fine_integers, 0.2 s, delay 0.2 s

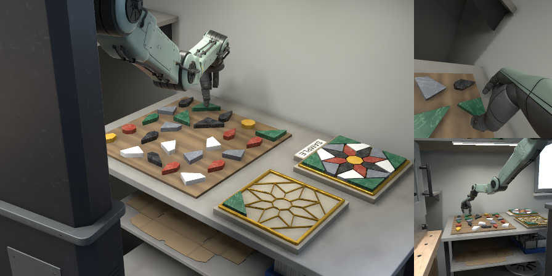R 829 191 55, 0 -1 -100, 84 54 0, 42, tips 20 14 149, 20 98 150, 8 52 89, -13 48 80. Base. Camera -711 -634 821, 78 41 -47, 47 -88 1
82905,19118,5476,15018,27556,-84,4168,1956,1423,14871,1954,9797,14981,802,5206,8908,-1323,4808,7984,0,0,0

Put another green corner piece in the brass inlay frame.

83003,19140,5317,14931,27563,0,4158,1956,1396,14871,1956,9783,14983,804,5213,8897,-1325,4808,7919,6,0,0
